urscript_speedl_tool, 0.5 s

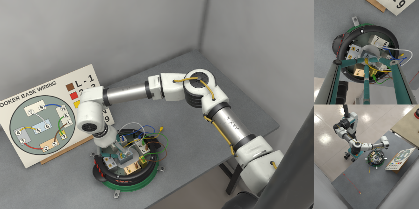R -132 1021 600, 24 96 12, 86 -27 44, 18, tips 0 -16 200, 14 8 199, -13 8 199. Base. Camera 1127, 1 77 64, 100 -1 0

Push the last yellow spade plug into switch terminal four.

speedl(in_tool([0.004, 0.035, -0.086, 0.01, 0.00, 0.01]), a=5)
rq_move(241)
set_thumb([0.000, 0.012, 0.000])
set_index([-0.009, -0.006, 0.000])
set_middle([0.007, -0.005, 0.001])
set_base([0.000, 0.000, 0.000])
